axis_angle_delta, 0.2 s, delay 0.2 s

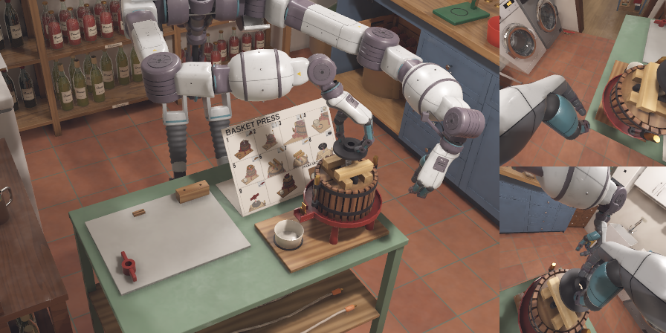R 703 343 339, 0 0 -100, 65 76 0, 34, tips 22 30 153, 30 85 154, 6 84 155. L 820 511 245, -53 -3 -85, -76 47 45, 3, tips 21 -41 153, 24 -76 155, 9 -54 93. Base. Camera 2112 -334 1449, -76 20 -62, 23 97 3

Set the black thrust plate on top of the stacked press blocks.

right position: -0.1 0.0 -0.5; rotation: 0.13 -0.96 0.24 0.1; gripper: 1.9; thumb: 0.2 2.6 -0.7; index: -0.1 -1.7 -0.5; middle: 0.1 -0.9 -0.3
left position: 0.0 0.0 0.1; gripper: 0.4; thumb: 0.0 0.0 0.0; index: 0.0 0.0 0.0; middle: 0.0 -0.1 -0.1
base: 0.0 0.0 0.0
